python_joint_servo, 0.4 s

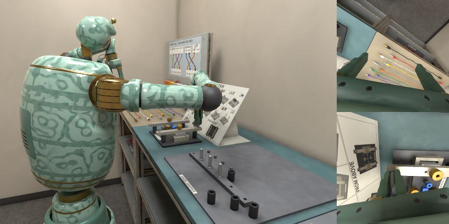R joints 97 38 -79 92 -135 121 107, 548 -199 93, 0 0 -100, -100 9 0, 11. L joints 155 70 -107 128 157 -123 101, 379 299 273, 21 0 -98, -1 100 0, 110. Torso joints 254. Base. Camera -214 -864 388, 63 74 -24, 76 -65 0
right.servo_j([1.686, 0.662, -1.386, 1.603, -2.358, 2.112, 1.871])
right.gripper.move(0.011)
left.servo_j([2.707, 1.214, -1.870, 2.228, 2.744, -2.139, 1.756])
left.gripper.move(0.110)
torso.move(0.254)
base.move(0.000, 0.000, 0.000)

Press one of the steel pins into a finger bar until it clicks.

right.servo_j([1.676, 0.662, -1.387, 1.600, -2.360, 2.102, 1.873])
right.gripper.move(0.000)
left.servo_j([2.707, 1.213, -1.870, 2.227, 2.744, -2.139, 1.756])
